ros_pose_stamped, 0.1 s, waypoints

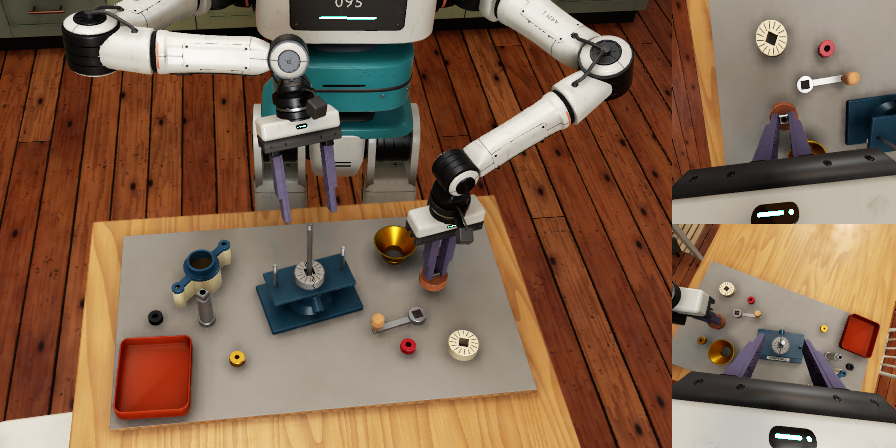R 439 -72 263, 41 12 -90, 29 -96 1, 69. L 428 166 80, 0 0 -100, 30 -95 0, 17. Base. Camera 1342 -95 1254, -66 5 -75, 4 100 3
right_pose: {position: {x: 0.4385, y: -0.0722, z: 0.2633}, orientation: {x: -0.965, y: -0.144, z: -0.219, w: 0.029}}
right_gripper: {position: 0.0692}
left_pose: {position: {x: 0.4285, y: 0.1655, z: 0.0799}, orientation: {x: 0.988, y: 0.153, z: -0.002, w: 0.002}}
left_gripper: {position: 0.0167}
base: {forward: 0.0000, left: 0.0000, turn_left: 0.000}

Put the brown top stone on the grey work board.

right_pose: {position: {x: 0.4388, y: -0.0714, z: 0.2622}, orientation: {x: -0.964, y: -0.144, z: -0.220, w: 0.030}}
left_pose: {position: {x: 0.4280, y: 0.1742, z: 0.0423}, orientation: {x: 0.987, y: 0.158, z: -0.002, w: 0.002}}
left_gripper: {position: 0.0000}
base: {forward: 0.0002, left: 0.0000, turn_left: 0.001}
